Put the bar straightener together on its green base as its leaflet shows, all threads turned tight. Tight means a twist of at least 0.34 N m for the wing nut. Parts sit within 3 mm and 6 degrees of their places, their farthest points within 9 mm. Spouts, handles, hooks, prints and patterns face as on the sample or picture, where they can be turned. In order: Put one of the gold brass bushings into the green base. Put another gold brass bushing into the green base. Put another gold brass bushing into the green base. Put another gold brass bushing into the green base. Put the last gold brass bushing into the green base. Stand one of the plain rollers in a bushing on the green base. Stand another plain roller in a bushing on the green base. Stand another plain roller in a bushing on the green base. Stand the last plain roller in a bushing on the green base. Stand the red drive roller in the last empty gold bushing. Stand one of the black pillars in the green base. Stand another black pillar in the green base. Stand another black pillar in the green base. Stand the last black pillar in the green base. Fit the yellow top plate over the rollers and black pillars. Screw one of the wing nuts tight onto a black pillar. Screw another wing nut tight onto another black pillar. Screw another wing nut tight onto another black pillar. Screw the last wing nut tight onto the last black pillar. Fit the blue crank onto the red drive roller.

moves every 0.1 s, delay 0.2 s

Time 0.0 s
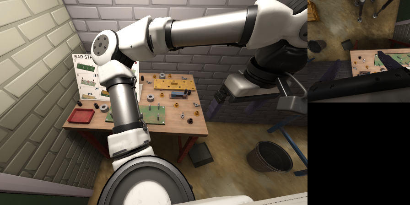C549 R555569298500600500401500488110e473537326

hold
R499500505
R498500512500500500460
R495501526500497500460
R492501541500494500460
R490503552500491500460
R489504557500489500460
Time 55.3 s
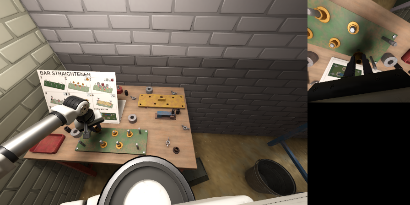C549 R424641324493599511415500447020e410561232

hold
R500504500
R500510500
R500517500
R500519500
R500516500
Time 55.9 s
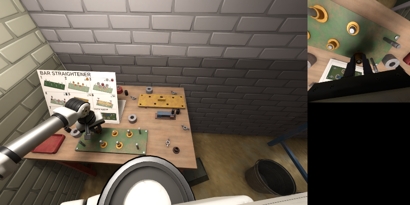C549 R424645324493599511415500447020e410562232

R501511500
hold
hold
R500502500500500499511
hold
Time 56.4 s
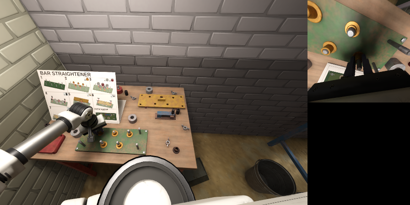C549 R424650324492599511415500447020e409565234

R500502500500500500500
hold
R500499500
R500492500
R500483500
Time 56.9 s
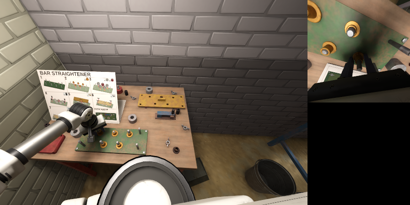C549 R424651324493599511415500447031e409566233

R500468500500499500500
R498457500500498500540
R490456500499493499540
R480463499498487498540
R469474500497482498540
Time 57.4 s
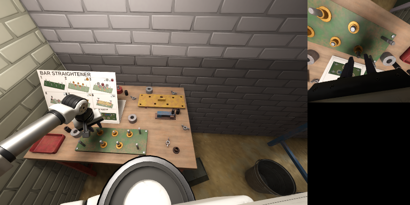C549 R423637324493599511416500445031e410559232

R461484501497480497538
R457493501497480497500
R456501500497480497500
R459511500497480497500
R463521501498481497500
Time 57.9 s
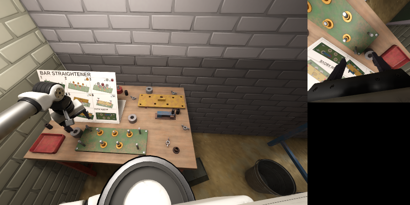C549 R406627324495600504438500422077e412553232

R472530501498481497500
R482535500499483498500
R491531500499488499500
R496522500500494500500
R499511500500498500500
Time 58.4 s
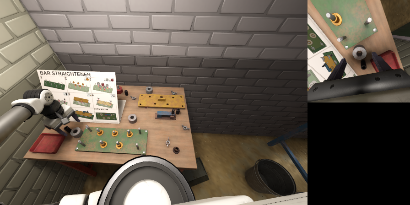C549 R391640324500600500466500406077e409561238

hold
hold
hold
R500505500
R500511500
R501518500
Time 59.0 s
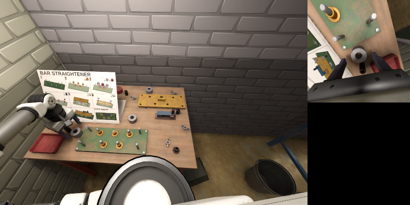C549 R390644324500600500469500405077e409564239

R500521501
R500519500
R500513500
R500507500
hold
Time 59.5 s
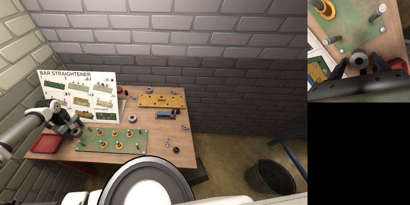C549 R391653324500600500469500405077e408568240

hold
R500499500500500500460
R500499500500500500460
R500500500500500500460
R500500500500500500460
R500500500500500500460
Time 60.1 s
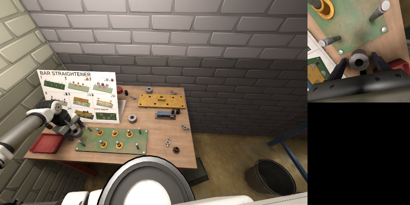C549 R391654324500600500469500405073e408569240

R500500500500500500490
R500500500500500500490
R500500500500500500490
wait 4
R500494500
R500486500
R500471499
R503458498
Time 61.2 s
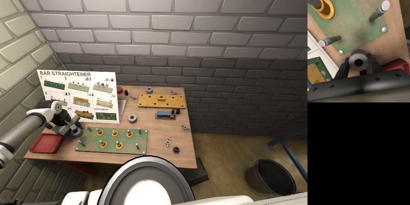C549 R391654324500600499469500405052e408569240

R510452496
R520453493
R531462488
R540472484
R547484481
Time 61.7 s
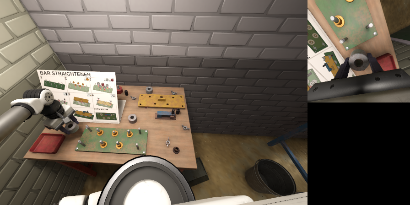C549 R395634323500600500469500405052e410558236

R549493480
R550500479500500499500
R550504480
R546510482
R538516485
